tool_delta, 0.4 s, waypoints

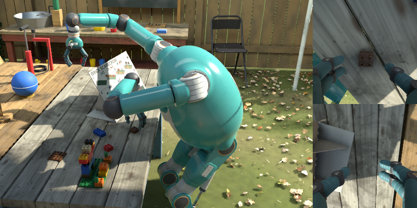R -433 607 1786, -1 100 0, -100 -1 7, 54, tips 0 -36 146, 12 35 147, -12 34 146. L -108 837 1532, 3 100 -1, -76 3 65, 73, tips 0 46 146, 12 -45 146, -12 -44 147. Base. Camera 887, 0 43 90, 100 0 0

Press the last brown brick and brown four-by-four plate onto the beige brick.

R500500500500500500499t500500500i500500500m500500500 L501502524500500500464t500481500i500520500m500520500
